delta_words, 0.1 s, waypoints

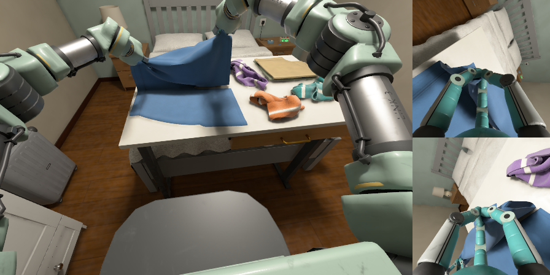R 64 168 733, -12 53 84, 8 85 -53, 0, tips 0 -5 148, 5 3 145, -11 4 148. L -288 260 691, -12 53 84, -7 -85 52, 0, tips 0 6 147, 6 -1 147, -11 -4 147. Base. Head -8 48. Camera 1258, 0 75 67, 100 0 0

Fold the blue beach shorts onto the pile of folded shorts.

R right 5 down 32 near 35 tipaway 0 open 40t500530478i470482472m537481468 L right 2 down 18 near 18 tipaway 0 open 41t500470478i466517467m537518468 B500500500 E500500
